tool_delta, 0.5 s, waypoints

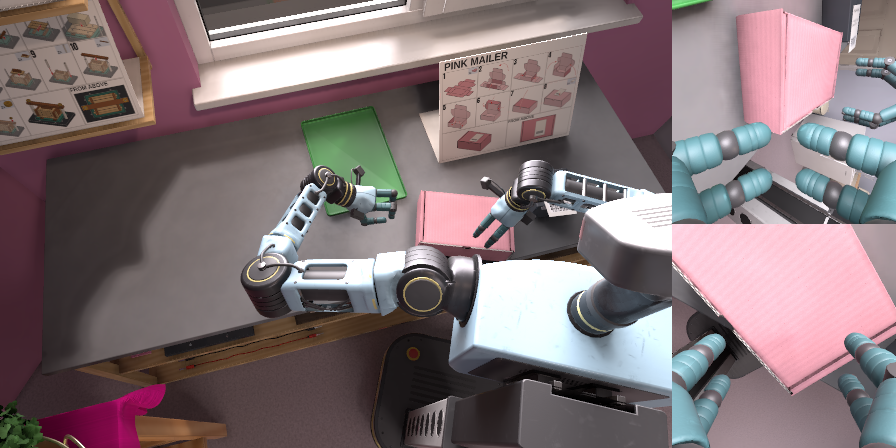R 387 1036 475, -6 100 2, 69 3 72, 89, tips 19 -52 131, 19 54 132, -19 53 131, -19 -53 131. L 134 1041 509, 82 56 -7, 56 -83 -6, 15, tips 19 16 109, 19 -16 109, -19 -16 109, -19 16 109. Base. Camera 1956, -1 91 42, 100 1 0

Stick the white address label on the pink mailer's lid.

R460549501508519563461t500523500i500481500m500480500r500520500 L500500500500500500499t500500500i500500500m500500500r500500500 B500500500
